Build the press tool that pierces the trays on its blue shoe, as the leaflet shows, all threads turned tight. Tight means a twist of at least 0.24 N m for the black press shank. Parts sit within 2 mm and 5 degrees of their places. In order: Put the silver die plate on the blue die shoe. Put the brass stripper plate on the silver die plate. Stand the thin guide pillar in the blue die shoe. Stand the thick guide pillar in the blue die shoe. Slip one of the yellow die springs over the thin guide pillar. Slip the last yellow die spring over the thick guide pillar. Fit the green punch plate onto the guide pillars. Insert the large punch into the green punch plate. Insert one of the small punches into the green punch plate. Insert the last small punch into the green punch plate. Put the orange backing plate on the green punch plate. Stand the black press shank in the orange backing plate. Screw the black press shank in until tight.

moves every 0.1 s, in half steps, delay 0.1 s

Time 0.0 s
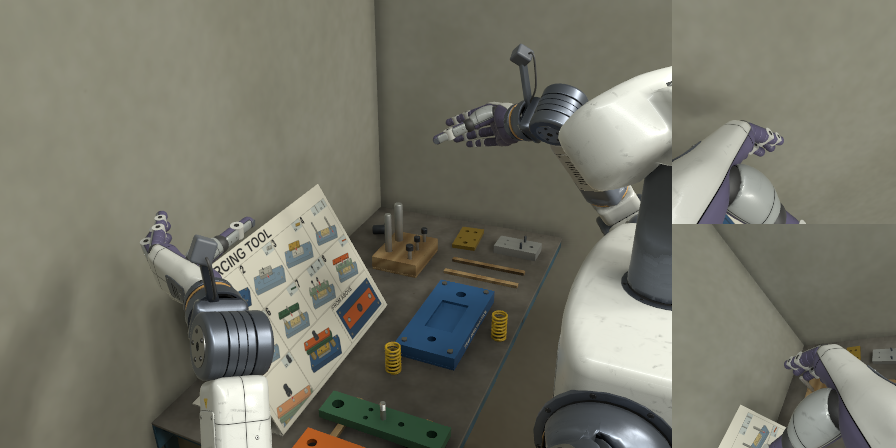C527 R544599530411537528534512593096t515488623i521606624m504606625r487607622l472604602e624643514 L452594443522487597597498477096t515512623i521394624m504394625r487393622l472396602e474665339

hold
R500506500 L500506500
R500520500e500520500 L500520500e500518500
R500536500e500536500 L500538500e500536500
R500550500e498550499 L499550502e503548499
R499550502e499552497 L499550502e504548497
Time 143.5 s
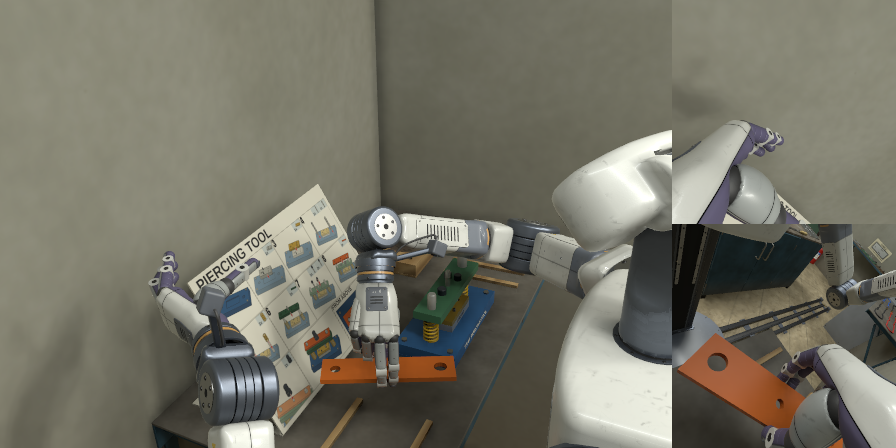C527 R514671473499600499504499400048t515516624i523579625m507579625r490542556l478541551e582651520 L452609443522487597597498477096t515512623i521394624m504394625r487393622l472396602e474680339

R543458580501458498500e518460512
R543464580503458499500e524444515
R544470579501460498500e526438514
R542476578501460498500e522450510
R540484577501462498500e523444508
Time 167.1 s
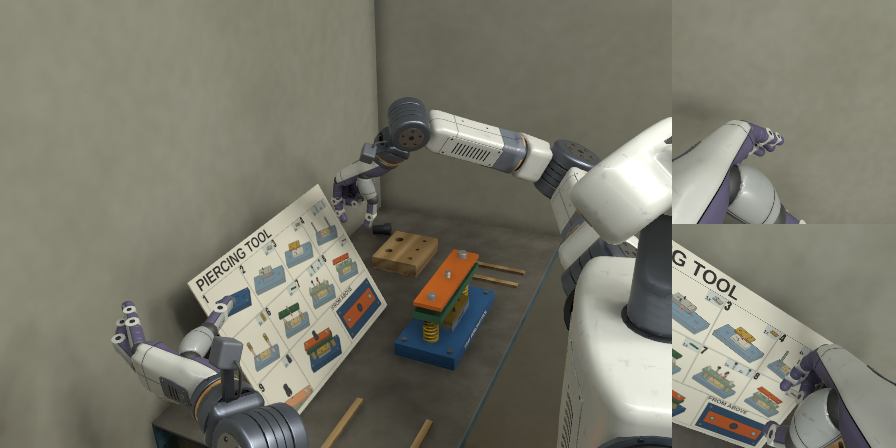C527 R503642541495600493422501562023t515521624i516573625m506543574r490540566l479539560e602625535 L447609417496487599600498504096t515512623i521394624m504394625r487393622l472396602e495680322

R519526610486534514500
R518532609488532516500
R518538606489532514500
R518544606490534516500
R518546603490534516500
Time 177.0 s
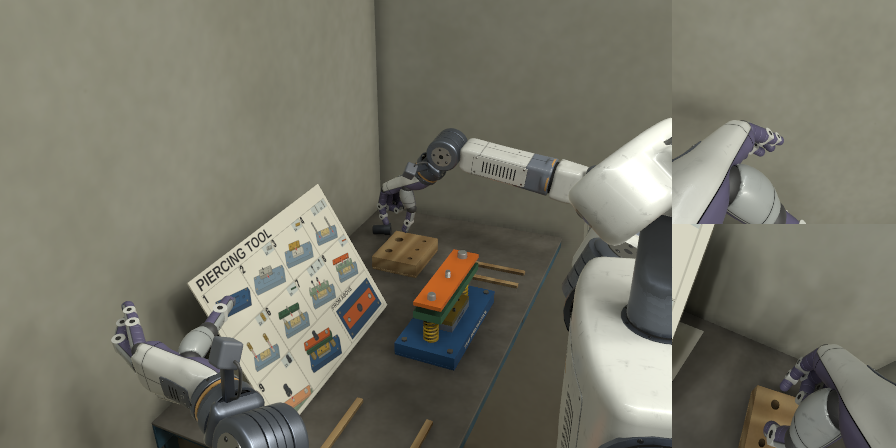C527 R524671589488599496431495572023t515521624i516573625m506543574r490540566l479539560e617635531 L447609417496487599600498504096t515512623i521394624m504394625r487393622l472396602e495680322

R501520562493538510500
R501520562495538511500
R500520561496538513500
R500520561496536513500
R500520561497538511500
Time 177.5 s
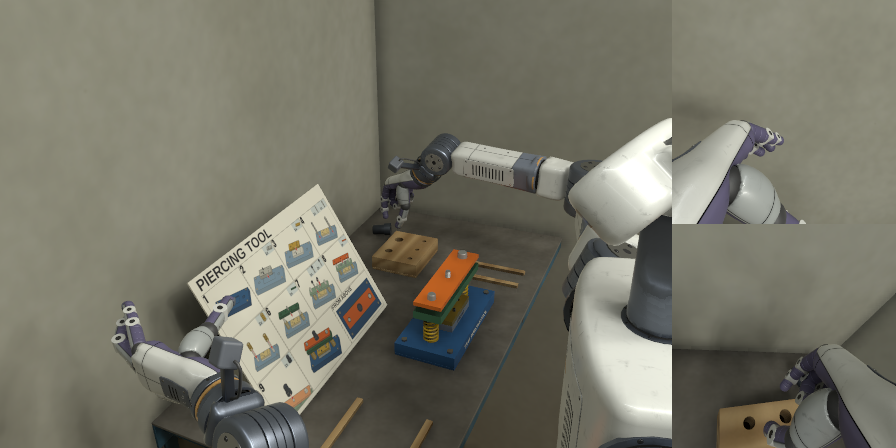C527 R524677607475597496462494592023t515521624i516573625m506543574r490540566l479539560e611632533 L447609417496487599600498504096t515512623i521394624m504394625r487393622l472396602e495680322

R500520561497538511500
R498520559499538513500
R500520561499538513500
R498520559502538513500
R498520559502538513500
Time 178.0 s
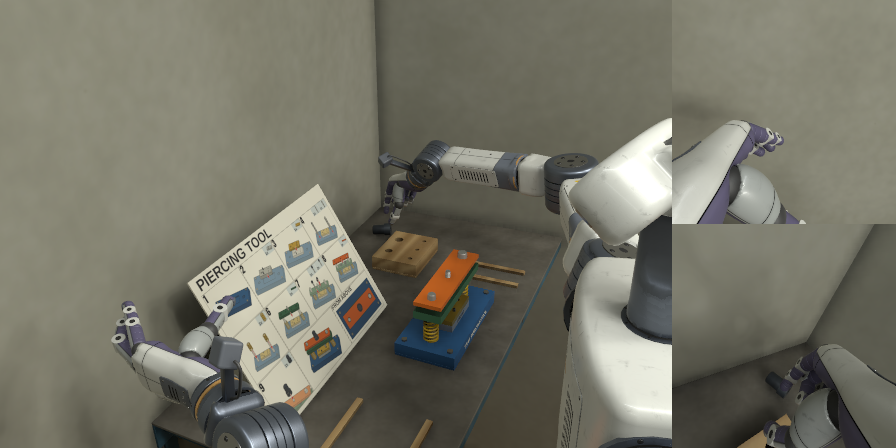C527 R523681621466594504492493599023t515521624i516573625m506543574r490540566l479539560e600629535 L447609417496487599600498504096t515512623i521394624m504394625r487393622l472396602e495680322

R500520558502538513500
R498518554503534511500
R499514541503526508500
R499508527503516506500
R502504513501508501500
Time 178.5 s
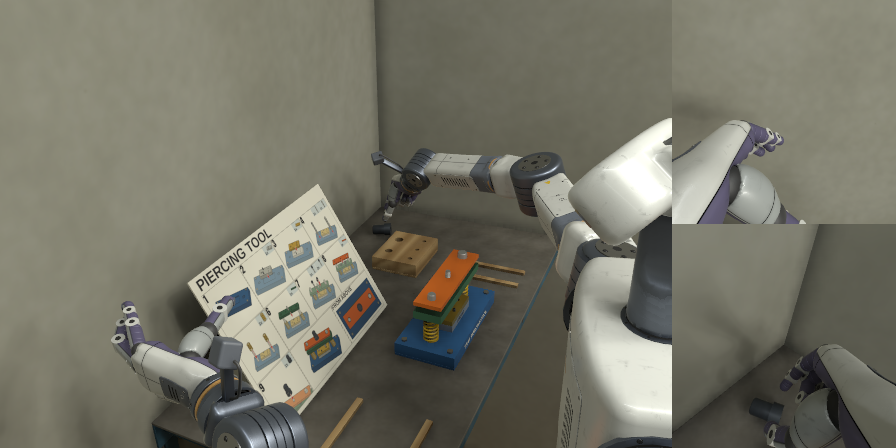C527 R523685634460590515519492598023t515521624i516573625m506543574r490540566l479539560e587630536 L447609417496487599600498504096t515512623i521394624m504394625r487393622l472396602e495680322

hold
R500500500
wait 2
R493512502500502500500
R486528506e467504499
R478550509500502500500e443516496
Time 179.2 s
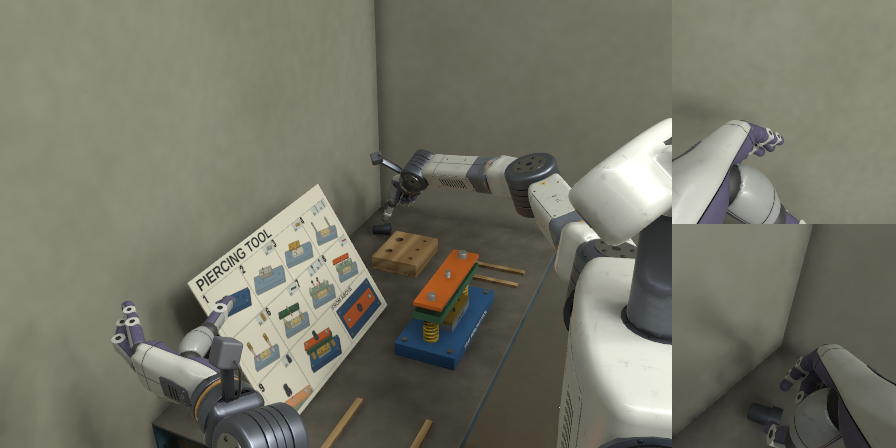C527 R522688634460590516520492598023t515521624i516573625m506543574r490540566l479539560e583630536 L447609417496487599600498504096t515512623i521394624m504394625r487393622l472396602e495680322

R473560513500504500500
R478552512
R485536507
R494516503
hold
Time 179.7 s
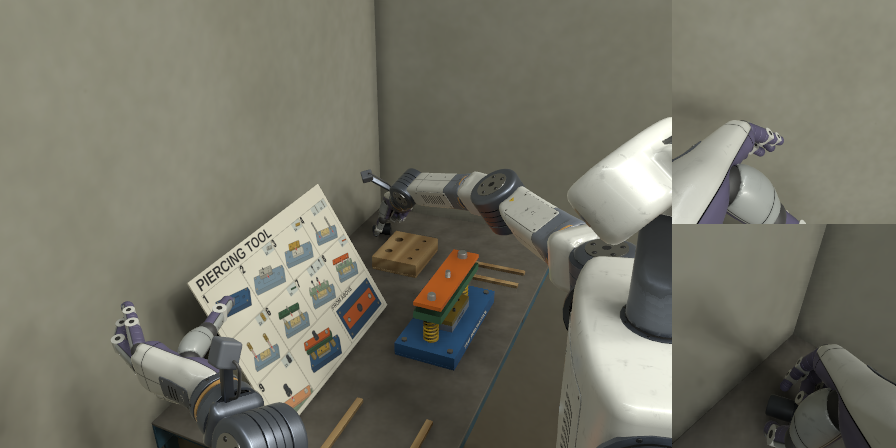C527 R517699636460590516522492597023t515521624i516573625m506543574r490540566l479539560e570638534 L447609417496487599600498504096t515512623i521394624m504394625r487393622l472396602e495680322

hold
hold
hold
Rt500504500i499496500
hold
Rt500504500i500496500
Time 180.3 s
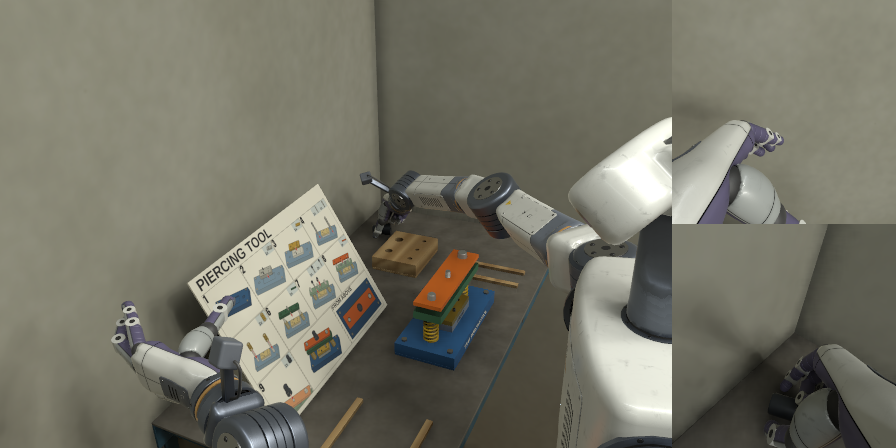C527 R517699636460590517522492597018t515524624i515571625m506543574r490540566l479539560e570638534 L447609417496487599600498504096t515512623i521394624m504394625r487393622l472396602e495680322

Rt500503500i500495500
Rt500503500i500495500
Rt500503500i500495500
Rt500503500i500495500
Rt500503500i500495500
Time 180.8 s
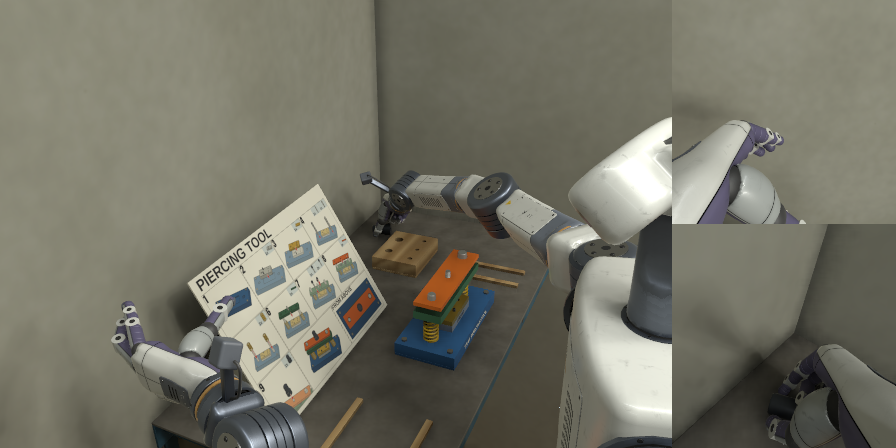C527 R517699636460590517522492597012t515528624i515565626m506543574r490540566l479539560e570638534 L447609417496487599600498504096t515512623i521394624m504394625r487393622l472396602e495680322

Rt500499500i500499499
Rt500504499i500495498m501500499r500500499l500500499
Rt501506499i501494498m501500497r500500497l500500497
hold
R500500500t500505499m500500497r500500497
Ri501494499m500500497r500500497l500500498
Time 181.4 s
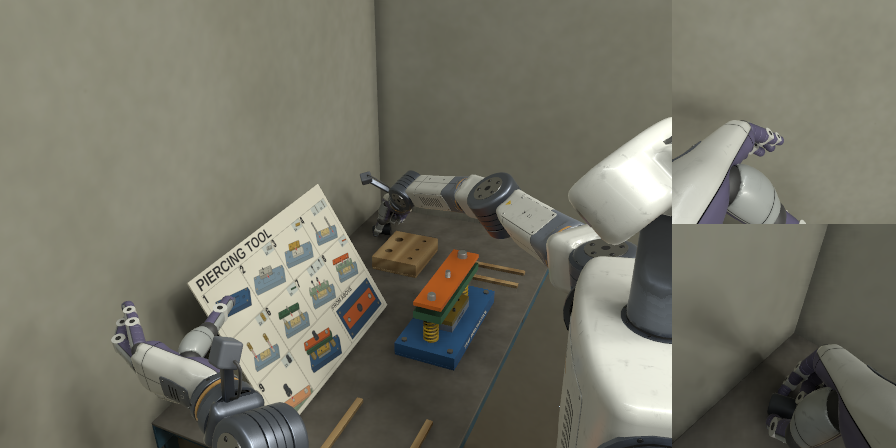C527 R517699637460590517522492597011t515528624i516564625m507543570r490540563l479539557e570638534 L447609417496487599600498504096t515512623i521394624m504394625r487393622l472396602e495680322

Rm500500497l500500498
Rt500505499m500500497r500500497l500501498
hold
R500498500m500501498r500501498l500501498
R503490500
R510482498
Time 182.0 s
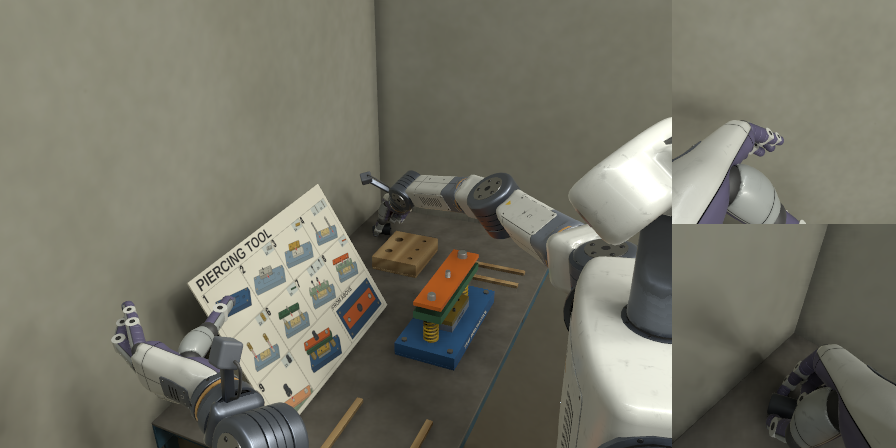C527 R517698637460590516522492597011t515528624i516564625m507544566r490541559l478541553e570637534 L447609417496487599600498504096t515512623i521394624m504394625r487393622l472396602e495680322

R517476497r500501499
R520476494
R522476494
R524480495t501507499i500494499
R530484495
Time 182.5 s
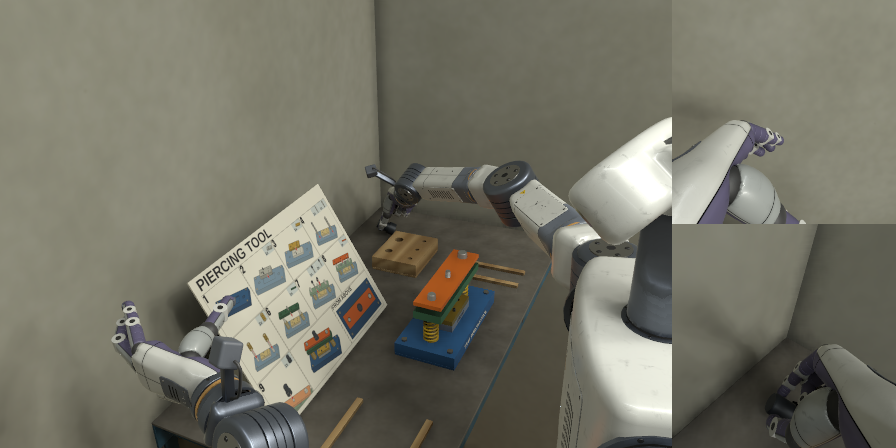C527 R522693636461590517522492597011t515528624i516564625m507544566r490541558l478541553e580632536 L447609417496487599600498504096t515512623i521394624m504394625r487393622l472396602e495680322

R531490494
R531498494i501492498
R528504494
R525508494
R522508494
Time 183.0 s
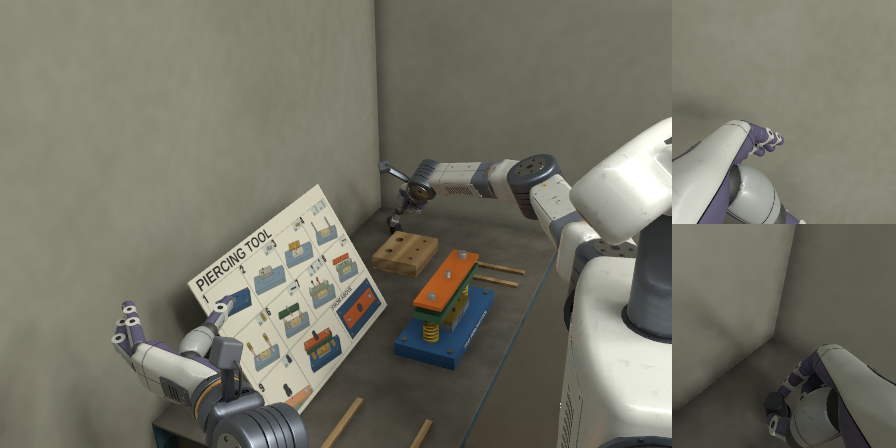C527 R530692634460590517522492597010t516529624i515564626m507544566r490541558l478541553e590631536 L447609417496487599600498504096t515512623i521394624m504394625r487393622l472396602e495680322

R514506497
R504504498
hold
hold
hold
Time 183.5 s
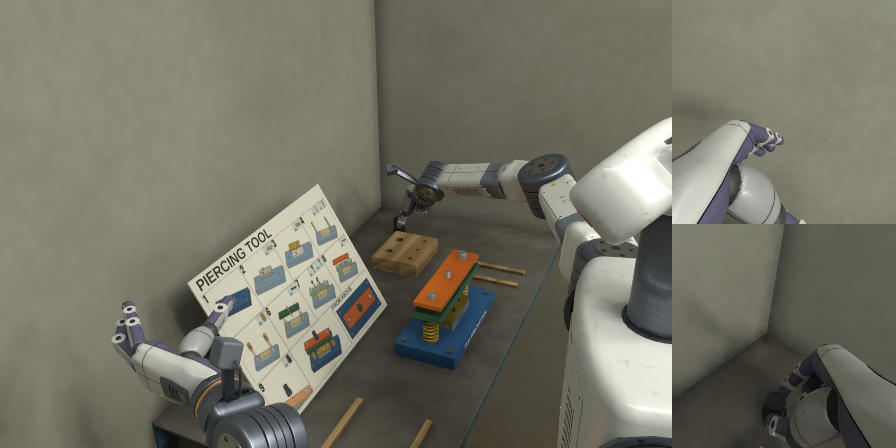C527 R532692633460590517522492597010t516529624i515563626m507544566r490541558l478541553e593631536 L447609417496487599600498504096t515512623i521394624m504394625r487393622l472396602e495680322

R499490501t500508498i502491498m500500499r499501499
R501472499500498500500m500500498l500501499
R507450487500494500500t500509497r500501498
R516436469500488500500i501490497l500501498
R524446446500478500500m500501499
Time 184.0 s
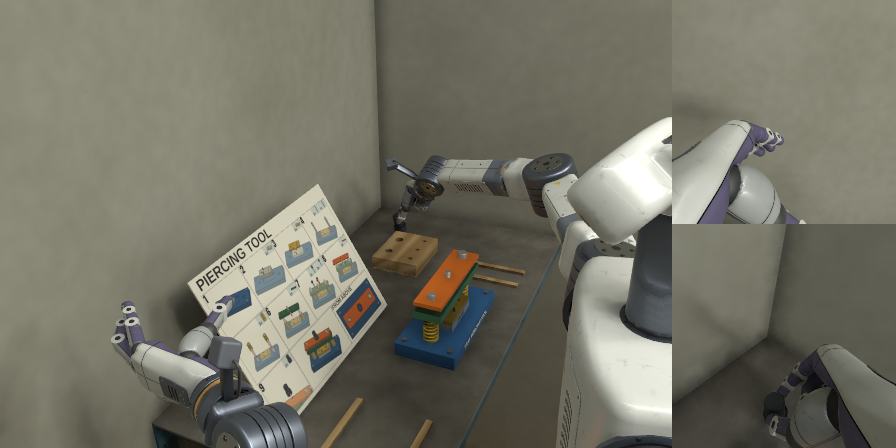C527 R533684631460590515518492598010t515529624i516563626m507544564r490543557l478542552e600630535 L447610417496487599600498504096t515512623i521394624m504394625r487393622l472396602e495680322

R532464429501470501500e607526475
R536478421500466500500e607538467
R536482419499464501500
R536486416499464501500
R536492416499464501500
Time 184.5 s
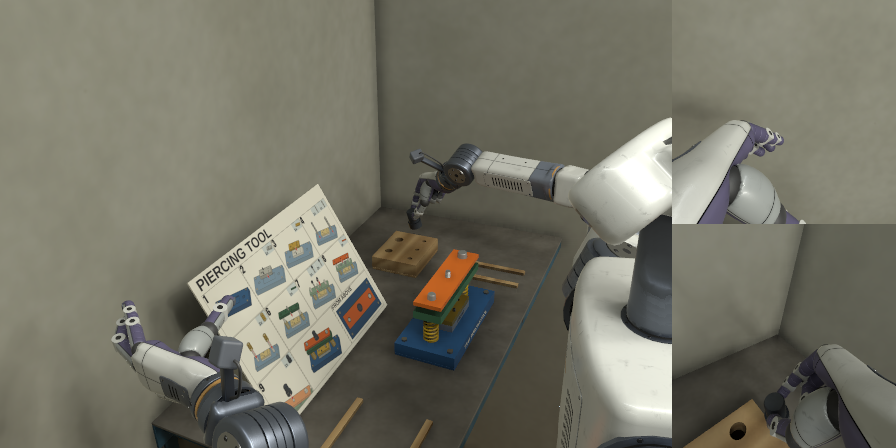C527 R542678611457590504490491599010t515529624i515563626m507545563r490543556l478542551e626638527 L447609417496487599600498504096t515512623i521394624m504394625r487393622l472396602e495680322

R536498416499464501500
R535502417499464501500
R536510416500464500500e558530453
R535514417499464499500
R535520417497464500500
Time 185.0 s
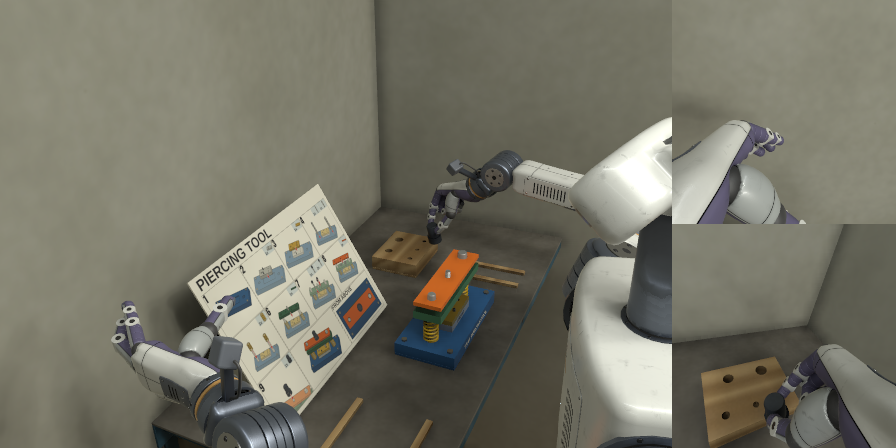C527 R551679589458590491460491591010t515529624i515563626m507545563r490543556l478542551e642645516 L447609417496487599600498504096t515512623i521394624m504394625r487393622l472396602e495680322

R535524420499464501500
R534532424499466501500
R530536431499470501500e532528458
R520538453499480499500t502510498i501491498e519524471
R511532477499490499500e507520484
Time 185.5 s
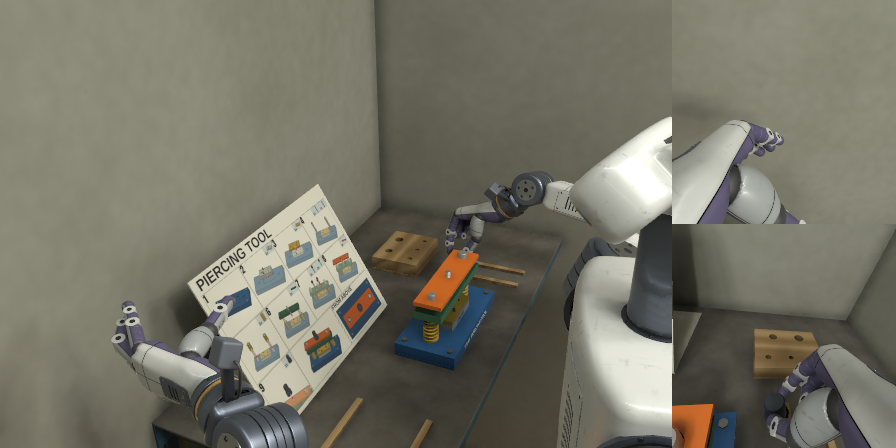C527 R559687571462590480438491578010t515529624i515563626m507545563r490543556l478542551e651651505 L447609417496487599600498504096t515512623i521394624m504394625r487393622l472396602e495680322

R501520493e500512494
R501512499e499506499
R500508500
R500510500
R500510500
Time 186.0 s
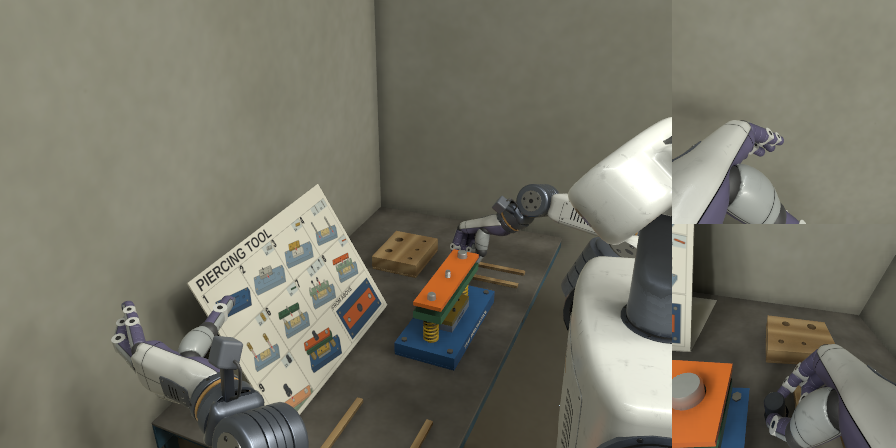C527 R559691570463590479437492577010t515529624i515563626m507545563r490543556l478542551e651653504 L447609417496487599600498504096t515512623i521394624m504394625r487393622l472396602e495680322

R501506501
R500504500
hold
hold
R503504503
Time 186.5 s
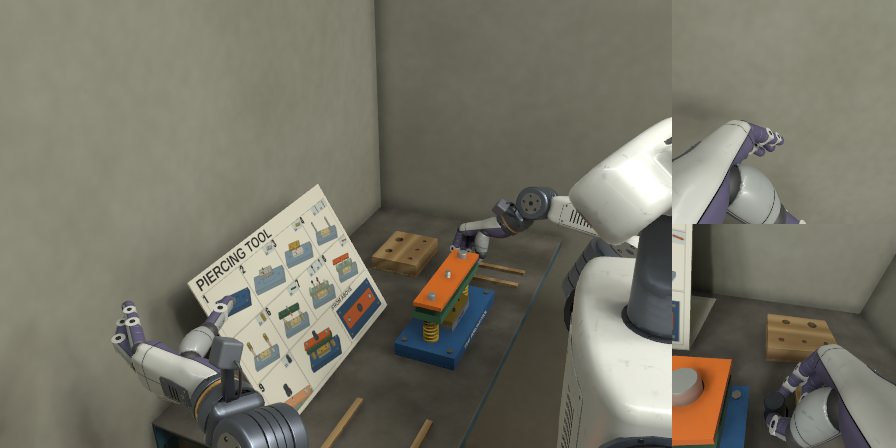C527 R559692570462590479437492577010t516530624i515563626m507545563r490543556l478542551e651653504 L447609417496487599600498504096t515512623i521394624m504394625r487393622l472396602e495680322

R506504506
R507506507
R506506506
hold
R501504501t500508498i502490497
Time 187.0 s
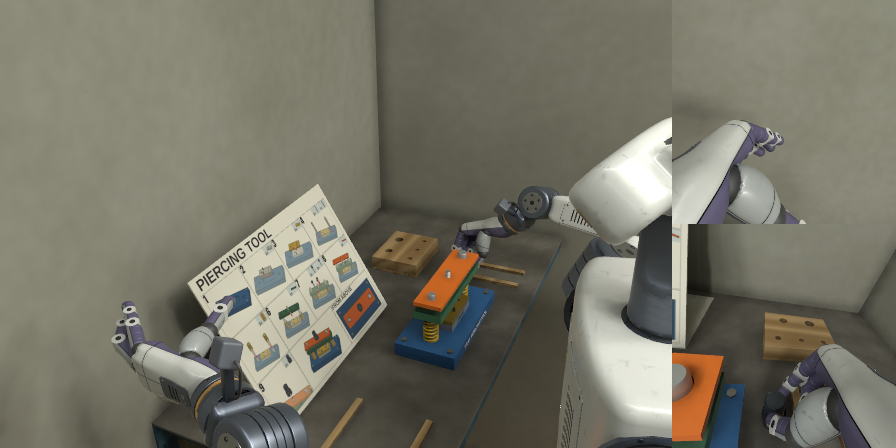C527 R560692572462590479437492577010t516530624i515563626m507545563r490543556l478542551e651654504 L447609417496487599600498504096t515512623i521394624m504394625r487393622l472396602e495680322

hold
hold
hold
Rt500504499i501495499
R499502499t501500500i499500500
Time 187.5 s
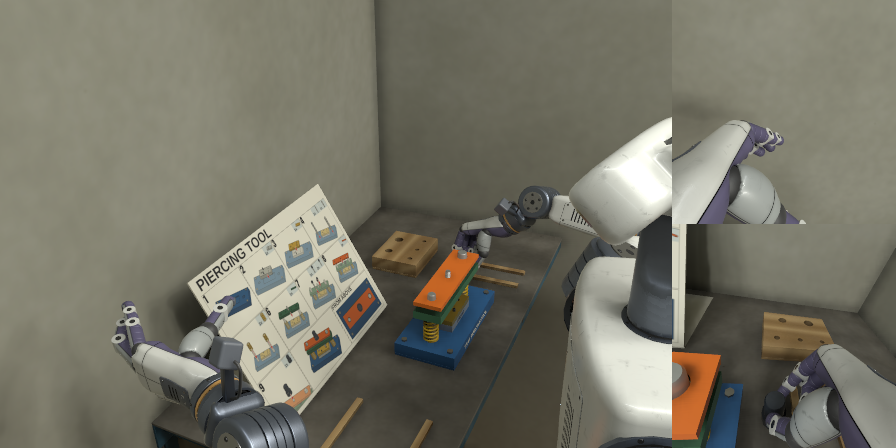C527 R561692572462590479437492577010t516530624i516564626m507545563r490543556l478542551e651654504 L447609417496487599600498504096t515512623i521394624m504394625r487393622l472396602e495680322

Rt500498500i500502500
R499500499t500496500i500504500
R499498499t499489500i500511499m500500502r500499502l500499501
R500494500t500489500i500511499m500498506r500497503l501497503
R500488500t500494500i500507499m500498507r500498506l500499504
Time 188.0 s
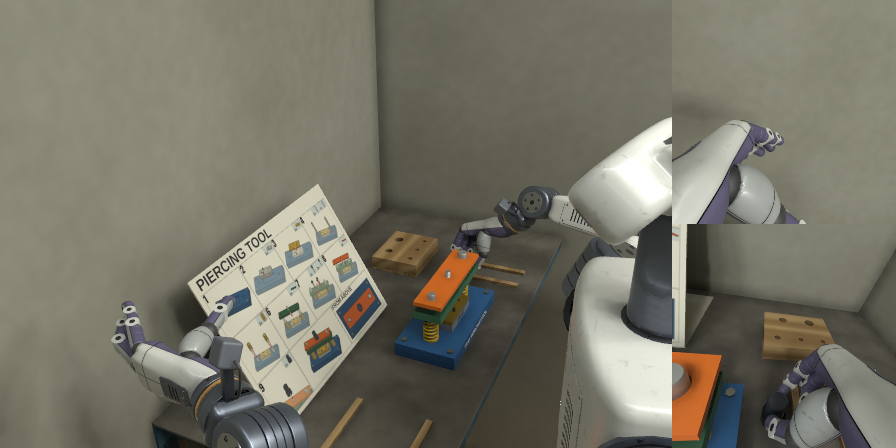C527 R560692571463590479437492577024t515520624i515574625m507545565r490541558l478541552e651653504 L447609417496487599600498504096t515512623i521394624m504394625r487393622l472396602e495680322

R500480500t500499500i500501500m499499507r500499504l500499503
R500476500m499500505r500500503l500501504
R500478500r500500502l501499504
R500486500m500500502r500500502l501499504
R500494500r500500502
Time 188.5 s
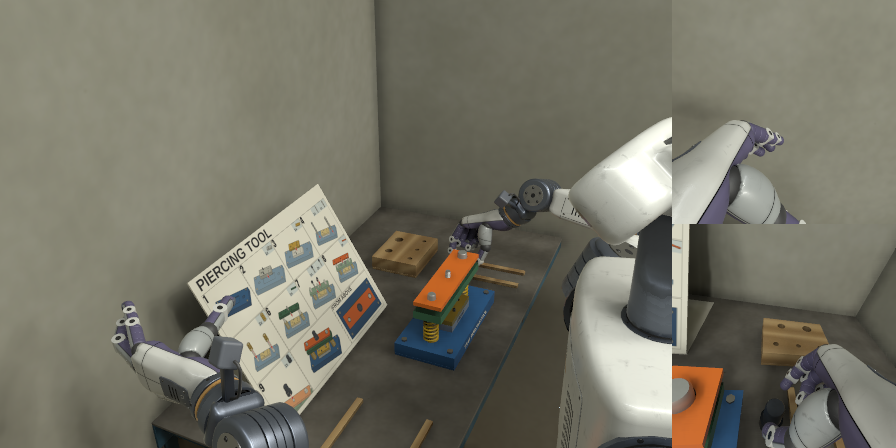C527 R560687572463590479437492577025t516519624i515575625m506543573r490540563l479539558e651652504 L447609417496487599600498504096t515512623i521394624m504394625r487393622l472396602e495680322

Rr500500502
Rr500500502
hold
Rt499499500i500501500m500500501
Rt499492501i501508501m500500509
Rt499482501i501519501m499513533
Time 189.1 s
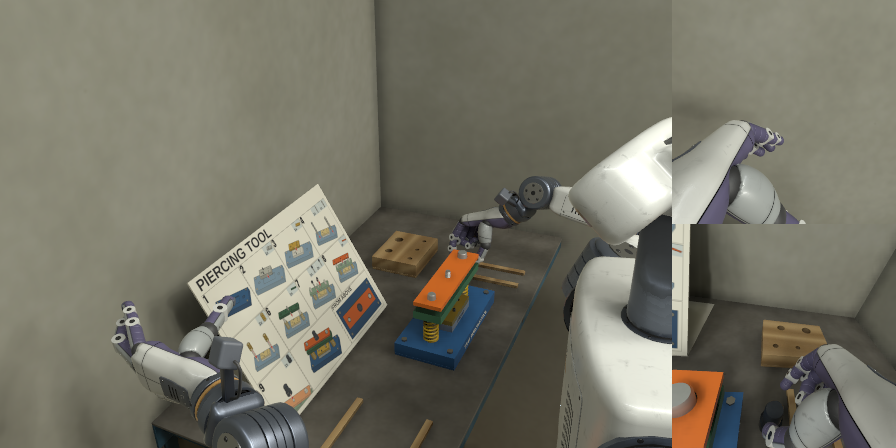C527 R560687572463590479437492577032t515515625i516580626m506543580r490540566l479539559e651652504 L447609417496487599600498504096t515512623i521394624m504394625r487393622l472396602e495680322

Rt500477500i505525499m499542547
Rt501478498i506521498m500555540
Rt501485497i505510498m501544517
Rt500492498i504505499m501524502
Rm501512499
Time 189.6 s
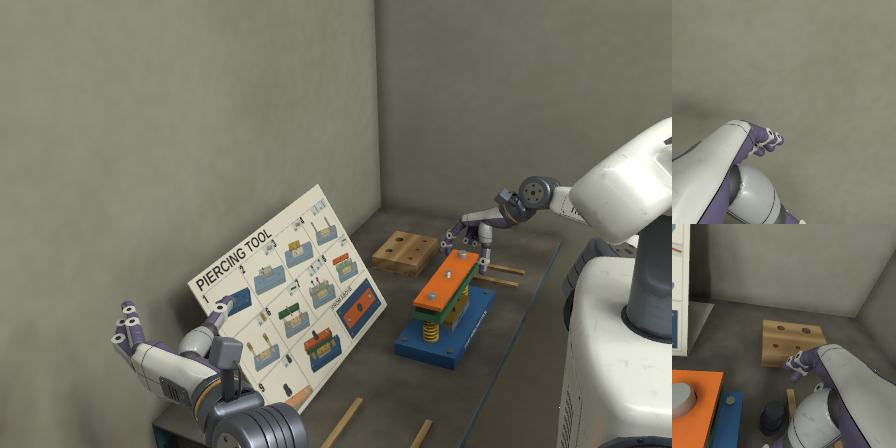C527 R560687572463590479437492577096t515489623i523605624m506601625r490540566l479539559e651652504 L447609417496487599600498504096t515512623i521394624m504394625r487393622l472396602e495680322

hold
Rm500504500
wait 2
R500500500501496499500t500515501i500491501m500490500
R497500500504490496500t500517501i500488501m500488500
R497500500505484491500t500515501i500487500m500488500
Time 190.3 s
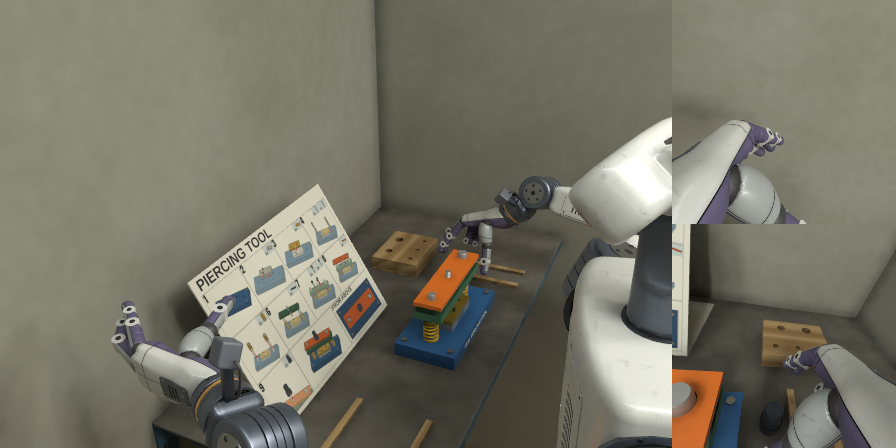C527 R560687571464591479434492575083t515500624i524597626m506598625r490540566l479539559e651651505 L447609417496487599600498504096t515512623i521394624m504394625r487393622l472396602e495680322

R497500500508478489500t500513500i500489500m500488500
R497500500511472486500t500514500i500488500m500488500
R496500499512470484500t500506500i500487500m500488500
R497502500514470486500t500504500i500490500m500489500
R496502499512470487500t500503500i500495500m500495500
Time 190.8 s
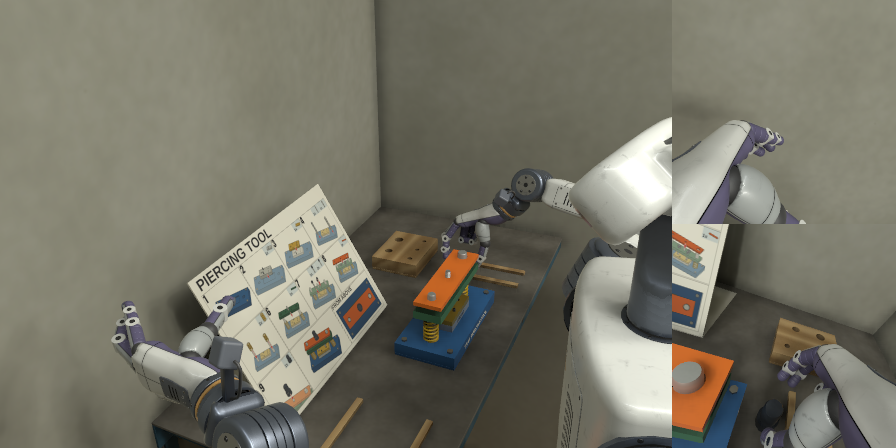C527 R560687572480596481418494557050t515514624i524579625m506580625r490540566l479539559e647648510 L447609417496487599600498504096t515512623i521394624m504394625r487393622l472396602e495680322

R496500499514468488500t500503500i500498500m500496500
R496500499515468487500t500501500i500498500e485496516
R497502497517470488500t500505499i500496499m500496499r500501498l500500498
R497502497515470490500t500502500i500499500m500499500r499500500l501500500
R497500497517470491500t500500501i500501500m500501500r500500501l500500501
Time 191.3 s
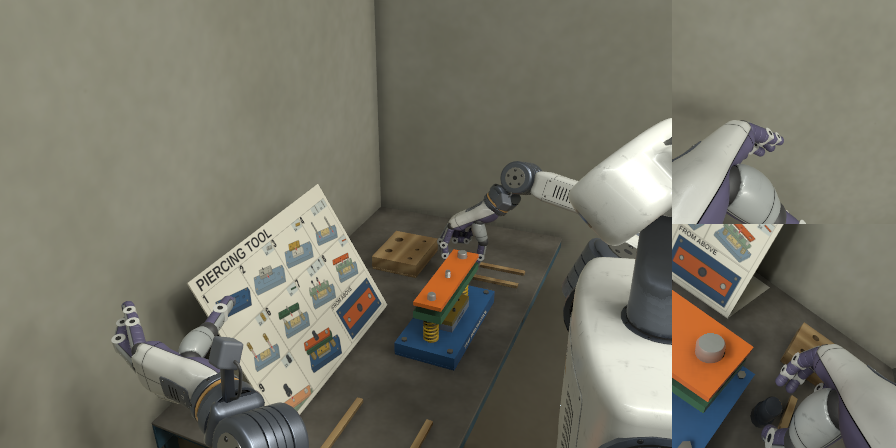C527 R560688571495599491405498532040t515519624i524574625m506575625r490540565l479539558e644647514 L447609417496487599600498504096t515512623i521394624m504394625r487393622l472396602e495680322

R497500497515474493500t500498500l500500501
R499500499511482494500t500499500
R499502499507488496500
hold
hold
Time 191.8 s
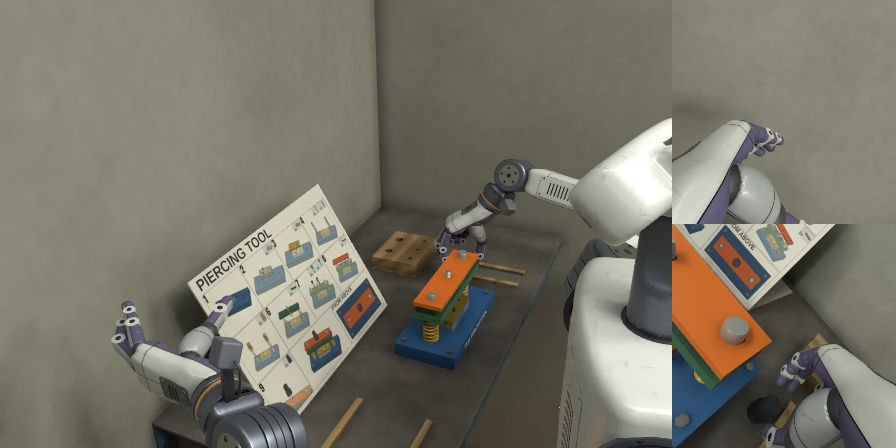C527 R559688571500600500401500517044t515518624i524576625m506577625r490540566l479539560e643646515 L447609417496487599600498504096t515512623i521394624m504394625r487393622l472396602e495680322

R500500500500500500500
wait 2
R501510499
R500524497
R500540497
R499548499e498518496
